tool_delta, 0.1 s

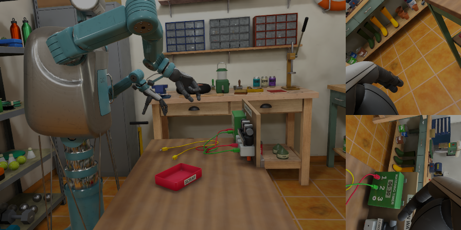R 78 157 1093, 41 77 -49, 77 0 64, 12, tips 15 28 124, 15 66 125, 6 44 74. L -118 285 1498, -11 99 -1, -99 -11 -4, 96, tips 15 12 123, 21 -106 124, 4 -106 125. Base. Camera 371, -1 20 98, 100 6 0

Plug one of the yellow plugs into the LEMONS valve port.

R495471498513499515501t500500500i500500500m500500500 L500499499500500500500 B500500500
